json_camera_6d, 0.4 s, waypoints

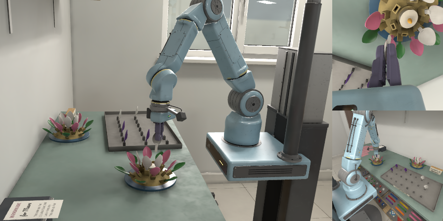R -25 87 1087, -5 98 18, -49 13 -86, 3. Base. Camera 508, 4 -96 -27
{"arm": {"position": [-0.025, 0.087, 1.087], "rotation": [0.870, 0.134, -0.475, -0.490, 0.134, -0.861], "gripper": 0.003}, "base": [0.000, 0.000, 0.000]}

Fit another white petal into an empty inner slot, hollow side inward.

{"arm": {"position": [-0.026, 0.099, 1.085], "rotation": [0.867, 0.134, -0.480, -0.496, 0.132, -0.858], "gripper": 0.000}, "base": [0.000, 0.000, 0.000]}
